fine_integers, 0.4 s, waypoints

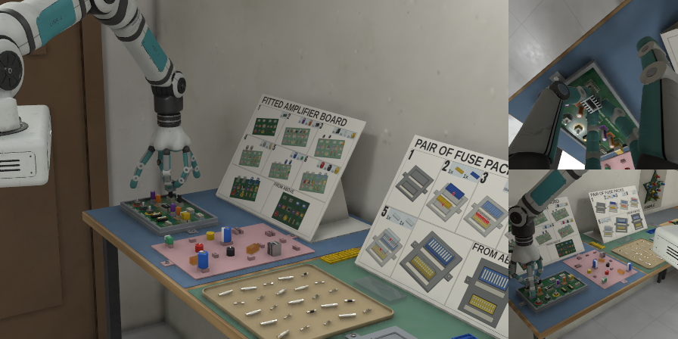R 446 539 60, 0 0 -100, 32 -95 0, 20, tips 0 -20 146, 90 -29 145, 11 14 146, -10 13 146, -90 -29 145. Base. Camera 214 -1444 650, 21 94 -27, 98 -22 0
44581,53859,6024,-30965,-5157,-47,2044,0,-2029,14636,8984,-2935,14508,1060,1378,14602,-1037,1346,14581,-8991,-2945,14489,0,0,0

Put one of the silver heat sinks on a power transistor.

44580,53879,4950,-30965,-5161,-45,572,0,-860,14045,9001,-2935,14454,928,513,14209,-905,413,14125,-8954,-2936,14506,9,-7,-1
